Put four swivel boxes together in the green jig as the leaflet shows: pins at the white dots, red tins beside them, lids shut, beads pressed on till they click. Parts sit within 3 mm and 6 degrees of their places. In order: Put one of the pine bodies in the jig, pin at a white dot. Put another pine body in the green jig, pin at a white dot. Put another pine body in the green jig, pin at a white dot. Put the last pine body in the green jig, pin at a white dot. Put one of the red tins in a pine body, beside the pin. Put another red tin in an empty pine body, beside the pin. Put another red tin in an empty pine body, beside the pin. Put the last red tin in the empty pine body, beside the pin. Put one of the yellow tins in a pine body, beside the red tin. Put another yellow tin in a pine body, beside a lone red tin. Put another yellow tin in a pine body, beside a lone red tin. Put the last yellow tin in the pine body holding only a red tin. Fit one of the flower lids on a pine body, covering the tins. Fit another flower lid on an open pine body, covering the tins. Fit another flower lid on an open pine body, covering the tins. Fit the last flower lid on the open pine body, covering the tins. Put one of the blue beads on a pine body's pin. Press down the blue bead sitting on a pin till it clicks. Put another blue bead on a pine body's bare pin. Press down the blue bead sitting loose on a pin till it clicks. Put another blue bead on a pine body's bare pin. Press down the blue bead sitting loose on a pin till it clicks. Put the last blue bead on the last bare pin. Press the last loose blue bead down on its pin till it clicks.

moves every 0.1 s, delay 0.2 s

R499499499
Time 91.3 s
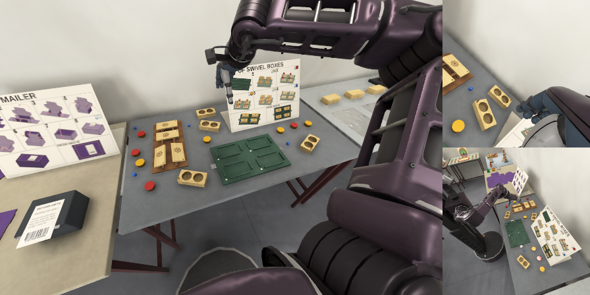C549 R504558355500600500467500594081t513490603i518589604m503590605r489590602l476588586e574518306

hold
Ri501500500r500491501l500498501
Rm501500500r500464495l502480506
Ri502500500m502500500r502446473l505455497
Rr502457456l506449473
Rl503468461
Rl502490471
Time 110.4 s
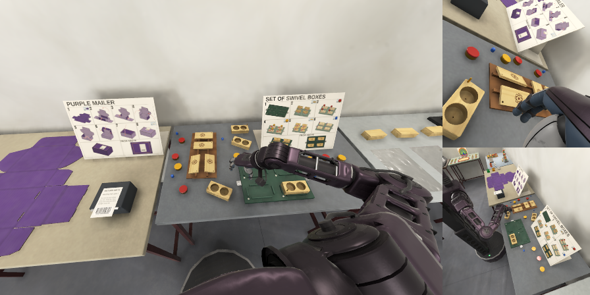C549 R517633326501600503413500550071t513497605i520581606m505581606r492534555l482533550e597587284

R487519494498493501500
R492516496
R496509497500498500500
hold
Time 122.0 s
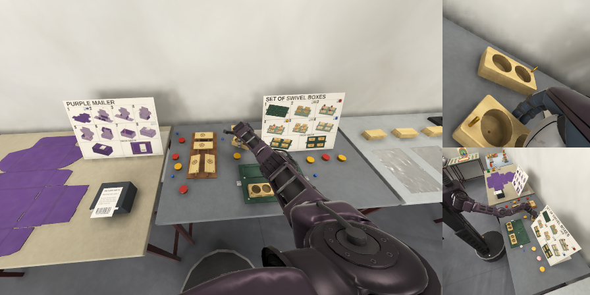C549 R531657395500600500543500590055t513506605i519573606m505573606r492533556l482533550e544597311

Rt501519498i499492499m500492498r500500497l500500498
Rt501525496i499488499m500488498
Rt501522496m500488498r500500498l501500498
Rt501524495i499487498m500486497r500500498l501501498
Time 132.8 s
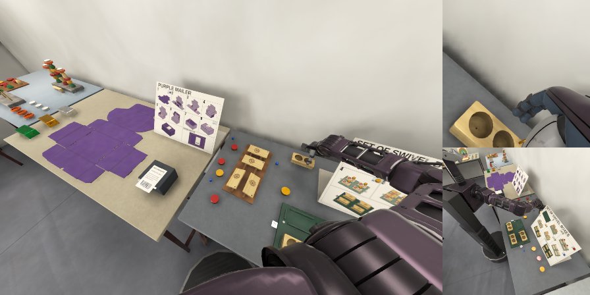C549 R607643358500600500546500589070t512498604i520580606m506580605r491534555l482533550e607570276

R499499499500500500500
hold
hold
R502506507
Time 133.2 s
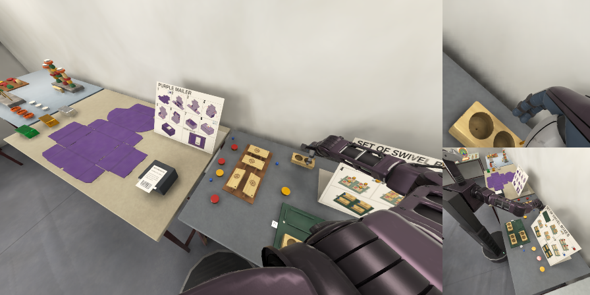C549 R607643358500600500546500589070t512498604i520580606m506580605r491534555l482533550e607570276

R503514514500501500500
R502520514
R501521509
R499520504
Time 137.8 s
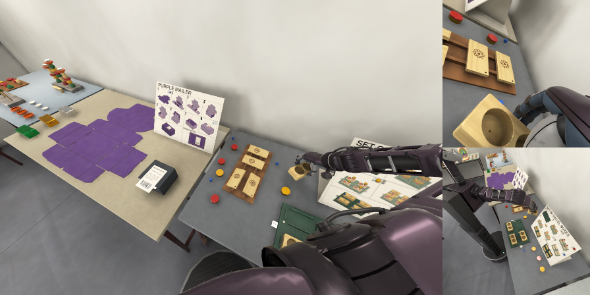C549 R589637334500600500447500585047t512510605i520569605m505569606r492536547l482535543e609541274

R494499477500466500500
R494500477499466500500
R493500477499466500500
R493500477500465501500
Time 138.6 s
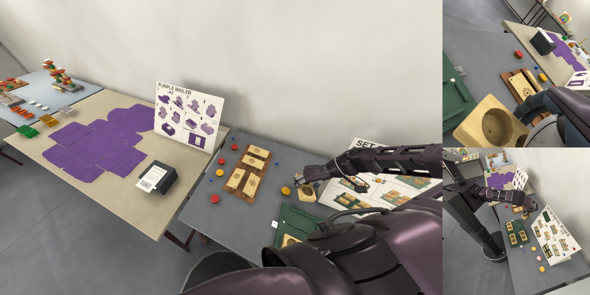C549 R584637314500600500400500501047t512510605i520569605m505569606r492536547l482535543e609542275

R494500478500466500500
R494501478499466500500
R494503478499467500500
R493505478500468500500
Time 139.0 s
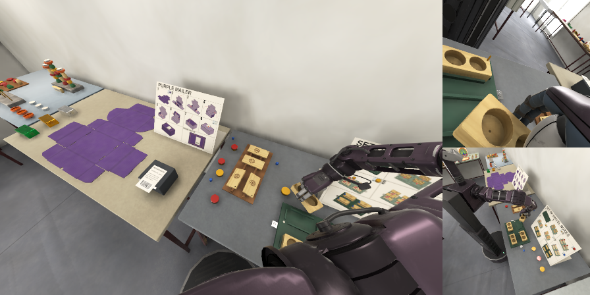C549 R582637305500600500412500453047t512510605i520569605m505569606r492536547l482535543e608544276

R494506480500470500500
R495508483500474500500
R496511486500479500500
R496513489500484500500
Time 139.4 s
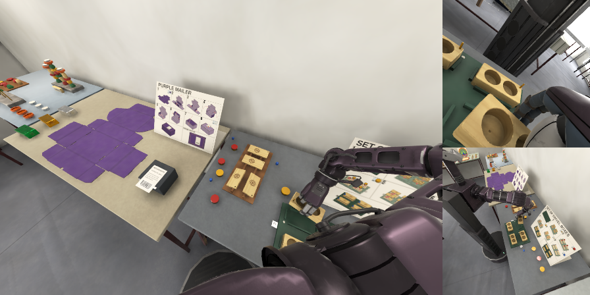C549 R580641296500600500444500417047t512510605i520569605m505569606r492536547l482535543e608547277

R497515493500489500500
R498512496499495499500
R499506498500498499500
Rt500521496
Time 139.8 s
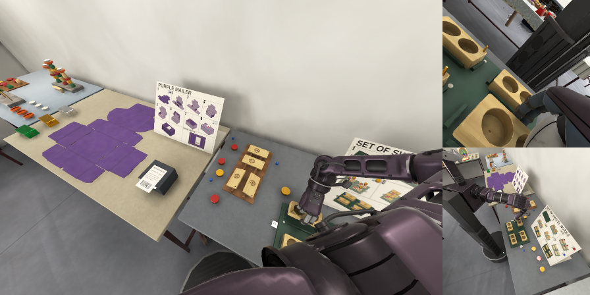C549 R579646293500600500455500410047t512510605i520569605m505569606r492536547l482535543e608553278

R499500500500500500500
hold
R499499500
R499501497t501519497i500491499m500490498
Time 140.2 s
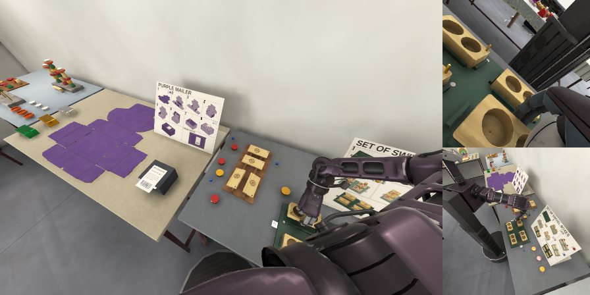C549 R579647293500600500456500410047t511510604i520569605m505569606r492536547l482535543e608554278

R500507492500500501500
R500511491500500502500t501517498i500492500
R500513494m500491498
R499513498t501516498i499493499
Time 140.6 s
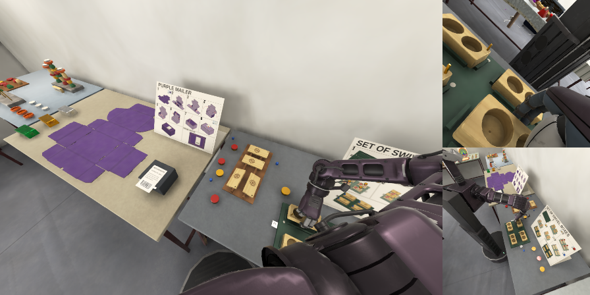C549 R579649291499600500456499410047t511510604i520569605m506569606r492536547l482535543e609554278

R499511499t502517498i499492499
R499508500t501510499i500496500m500495499
Rt500501500i500500501m500499500
R499500500t499498500i500502500m500502500
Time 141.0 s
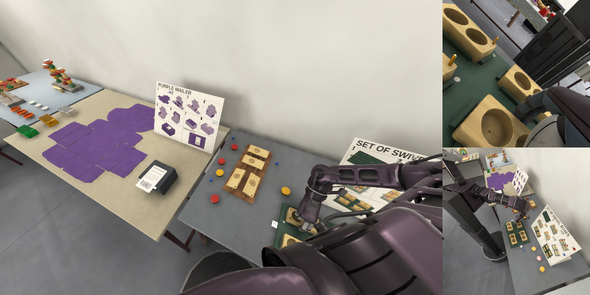C549 R579654290498600500456499410048t512509604i520570606m506570605r492536547l482535543e608559278

Rt499496500i500504500m500504500
Rt500492500i500508500m500508500r500500501l500500501
Ri500506500r500499503l500499503
Rt501496500m500504500
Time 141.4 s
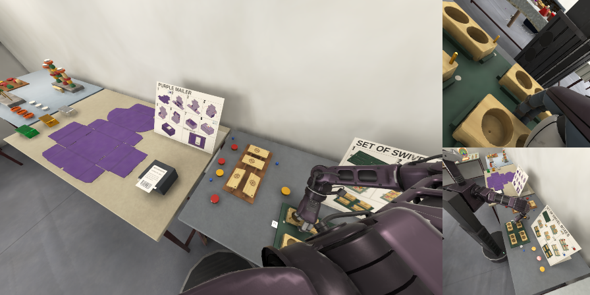C549 R579654290498600500456499410057t511505605i520574606m506574606r492536547l482535543e608559278

Rm499500500r500498505l501499504
Rt501501500r500500503l500500503
Rr500500503
Rr500500502l500500501
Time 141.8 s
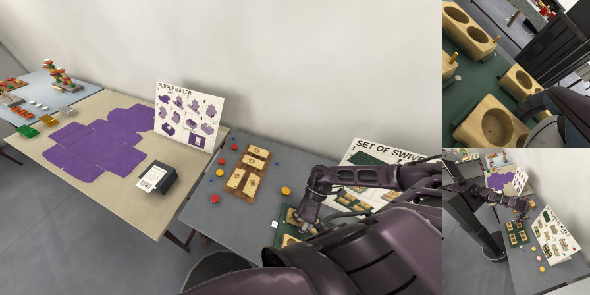C549 R579654290498600500456499410064t512501604i520577606m505577606r492534552l482533547e608559278

Rl500500501
Rr500500502
R499495500
R499484500r500500501l501499501
R496472503500501500500t500505500i500497500m500495500
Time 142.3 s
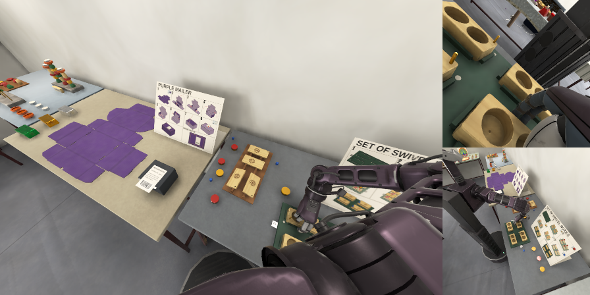C549 R579653290498600500456499410063t513502604i520577606m505577606r492534555l481534549e608558278

R490465509500504500500
R481467518499509500500t500505500m500495500
R472476529499515500500i500497500
R465487536500518500500
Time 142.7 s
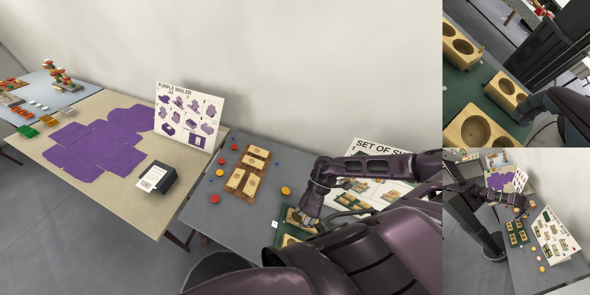C549 R574639296499600500448499415054t513506604i520575606m505572606r492534555l482533550e609549278

R461495540500520500500i500497500
R460499541500520500500t500505500i499500500m500498499
R460500541500520500500t500501500i500499500m501500500e488539514
R461500541501520499500t500499500e484536516
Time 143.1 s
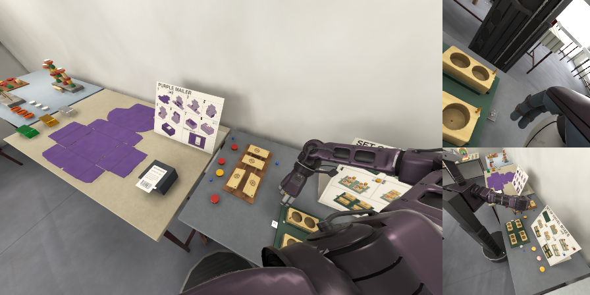C549 R560637310499600500428499430051t513508605i520572606m505571605r492534555l482533550e607563280

R460500541501520499500m500501500e481534518
R460501540500521500500e479528520
R460500541501521500500e477520523
R461500541501520500500
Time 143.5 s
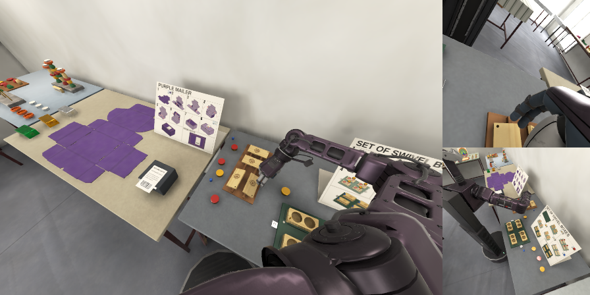C549 R544637328499600499411499455051t513508605i520571606m505571605r492534555l482533550e599577288

R461500540501520500500
R460500540501520500500
R461500540501520499500
R463502538501520499500
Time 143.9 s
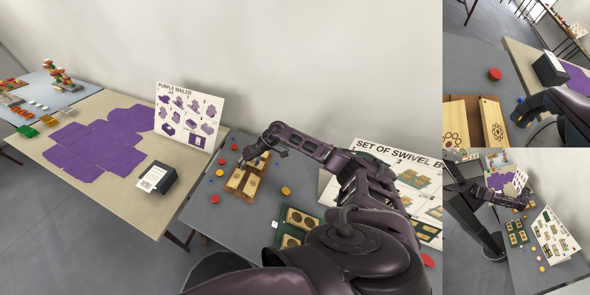C549 R528637345499600499402499483051t513507605i520571606m505571605r492534555l482533550e587585298

R466504535501518500500
R470507530501516500500
R475511524501513500500
R482515518501509499500
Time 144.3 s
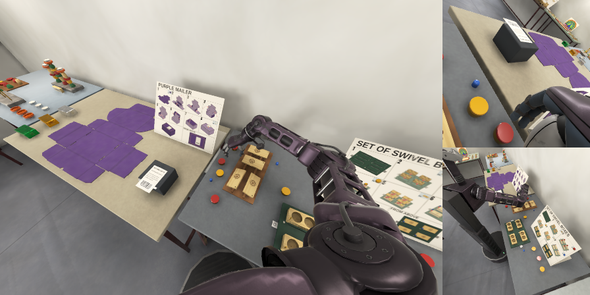C549 R513639360500600499400500509051t513507605i520571606m505571605r492534555l482533550e573589307

R489519511502505499500
R495516505502503500500
R498508500
R500502499
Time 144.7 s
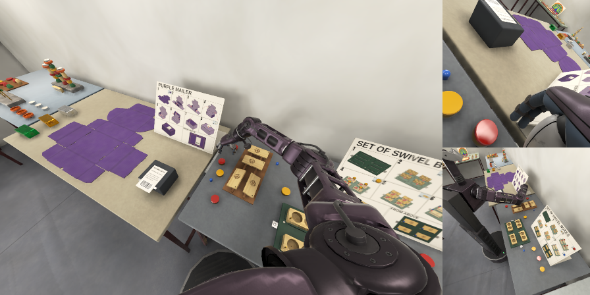C549 R508645366500600499402500519051t513507605i520571606m505571605r492534555l482533550e566592309

hold
hold
hold
R492504495
R485509491
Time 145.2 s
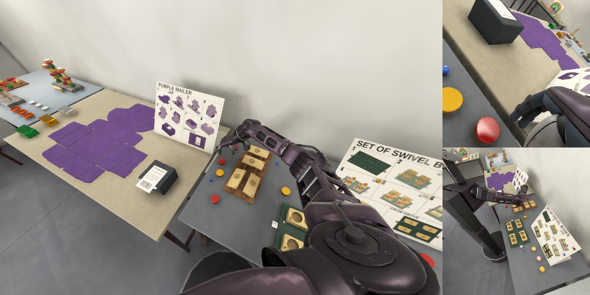C549 R508646366500600500402500519051t513507605i520571606m505571605r492534555l482533550e566592309

R485514490
R489516492
R493516495
R496515497
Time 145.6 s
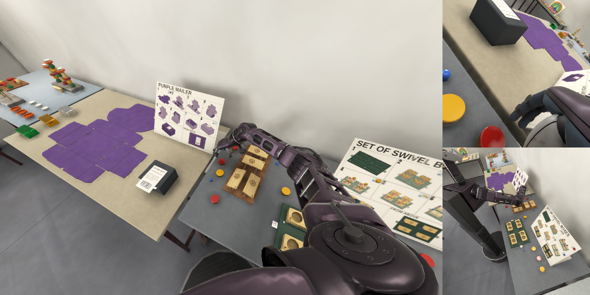C549 R503652363500600500402500519051t513507605i520571606m505571605r492534555l482533550e563595308

R499513499
R499509499
R499505499
hold
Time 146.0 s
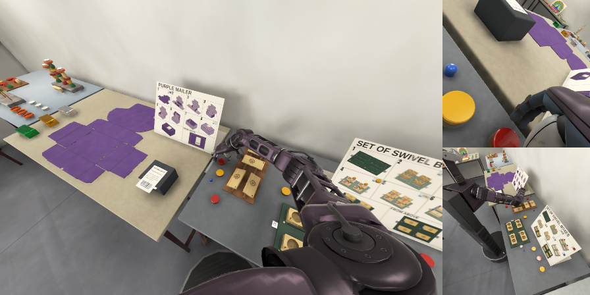C549 R502657363500600500402500519051t513507605i520571606m505571605r492534555l482533550e560598307

hold
R500499499t500506500i500496499m500494500
Rt500512500i500490499m500489500
Ri500489500
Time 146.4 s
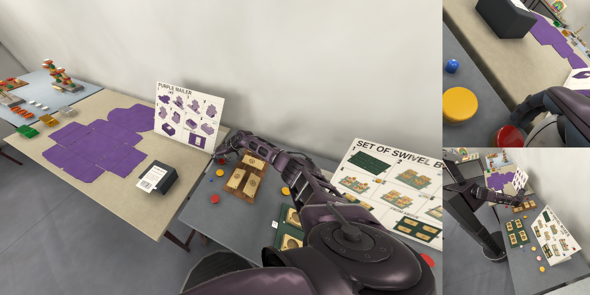C549 R502658363500600500402500519046t513510605i520569605m505568605r492534555l482533550e560598307

Rt500505499i500498500m500498499
Rt501509498i499497500m500496499r500500498l500500499
Rt501516497i499494499m500493498l500500498
Rt501515497i499492499m500492498r500500498l501500498
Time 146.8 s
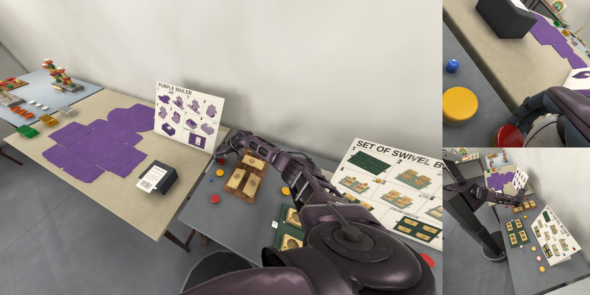C549 R502658363500600500402500519032t513518604i520563605m505563605r492534554l482533549e560598307

Rt501516496i499490498m500490497r500500498l501500498
Rt501516496m500489497r500500498l501500498
Rr500500498l500500498
Rt500517496r500500498l500500498
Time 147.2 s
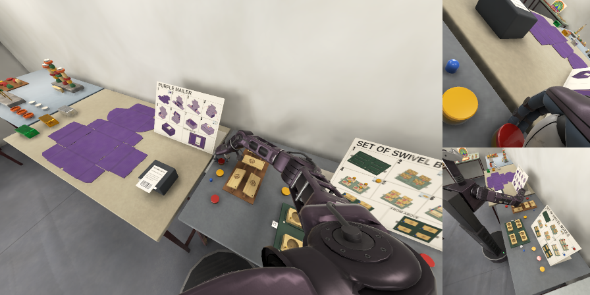C549 R502658363500600500402500519031t513519604i520562605m505562605r492534552l483533547e560598307

R499497499
R499488499r500500498l500501498
R501477499
R505466498500501500500r500500498
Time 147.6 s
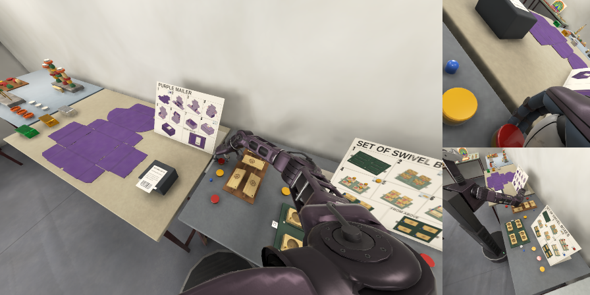C549 R502655363500600500402500519031t513518604i520561605m505562605r492534550l482533544e561597307

R513460496500503500500
R528464493500506500500
R543473490499509500500r499501499l500501499
R553485487499511500500
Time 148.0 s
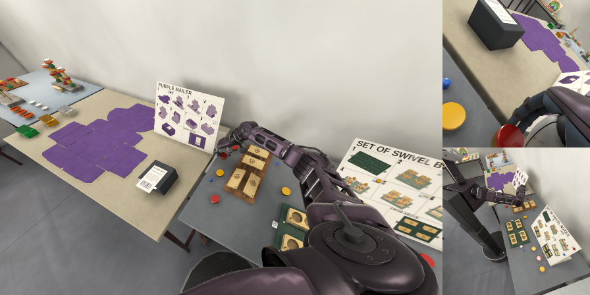C549 R509641361500600501403500523031t513518604i520561605m505562605r492534548l482534544e572591306

R556494483500511500500
R554499477500512500500
R551499471499513500500r500501499
R548499464499513500500
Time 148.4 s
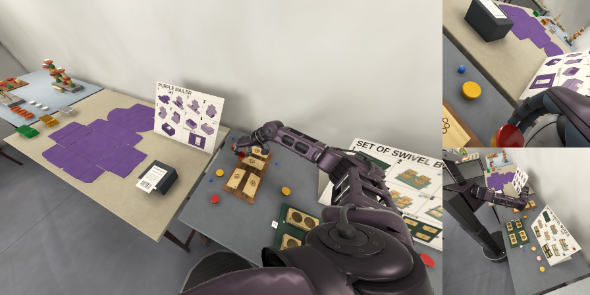C549 R531637354500600500408500539030t513518604i520561605m505562605r491535548l482535543e592583294

R543499459500512500500
R539500455500512500500
R534500455499512500500
R523499467499508500500
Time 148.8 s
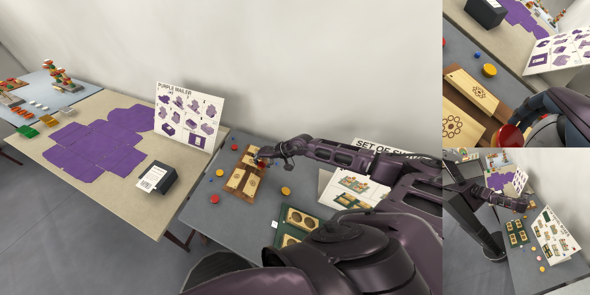C549 R553637335500600500419500558030t512518604i520561605m505561605r491536547l482535543e607562281

R510500482500504500500
R505501490500503500500
R504500491499502500500
R504500491499502499500e502493495
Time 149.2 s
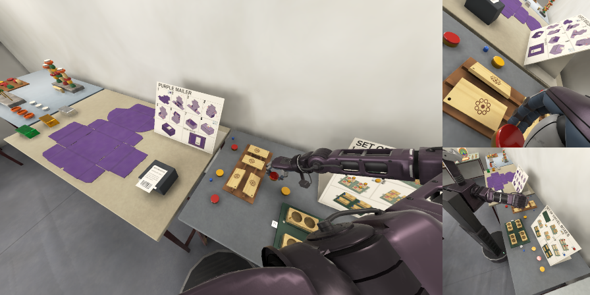C549 R558637328500600500423500563030t512518604i520561605m505561605r491536547l482535543e609549277

R504500490e503498492
R504499490500502500500e504501489
R505499490500502500500e506505484
R504500490500502500500e507507482
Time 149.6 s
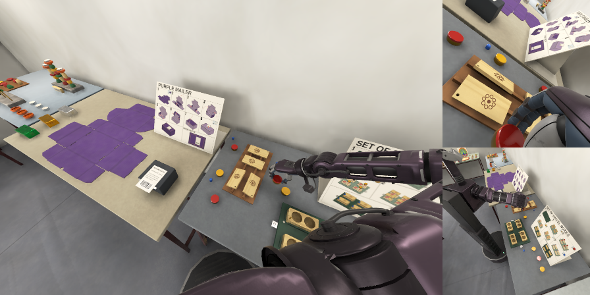C549 R561637324500600500424500565030t512518604i520561605m505561605r491536547l482535543e610547274

R503500490500502500500e506508483
R505500489500503500500e506507481
R508500483500504500500
R512500476500505500500e507507464
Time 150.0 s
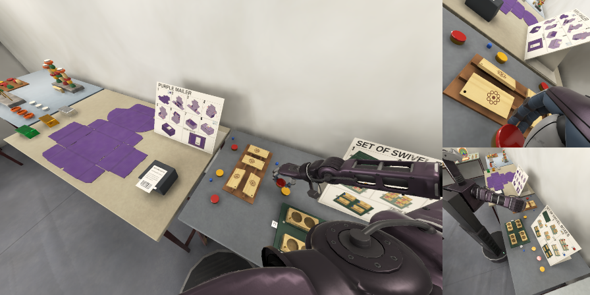C549 R563637320500600500427500568030t512518604i520561605m505561605r491536547l482535543e612550266

R514500472500506500500e506508457
R514500469500507500500e503505458
R519500464499508500500e500497454
R520502464500509500500e497497453
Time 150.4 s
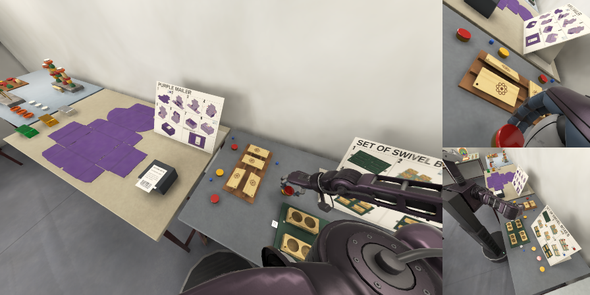C549 R570637307500600500434500575030t512518604i520561605m505561605r491536547l482535543e614552249

R518504467500508500500e495497459
R514507473499506500500e495499469
R510511482499504500500
R505511490
